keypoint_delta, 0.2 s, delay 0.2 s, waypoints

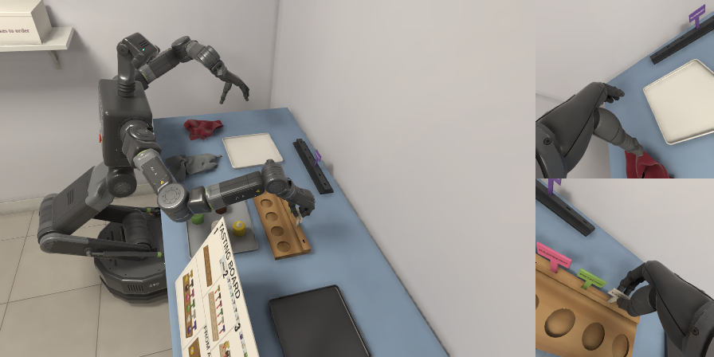R 170 857 815, 4 100 1, 96 -4 28, 7, tips 14 35 124, 23 57 125, 5 57 126, -10 42 56, -22 41 51. L -95 748 1380, 0 100 0, -92 0 -40, 96, tips 15 12 123, 21 -106 124, 4 -106 125, -13 -107 122, -28 -104 102. Base. Camera 1770, 5 66 75, 100 -7 0

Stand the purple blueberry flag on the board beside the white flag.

R500500500483501495517499505t501491500i501511500m501510500r500498506l501497505 L500500500500500500500500500 B499500500
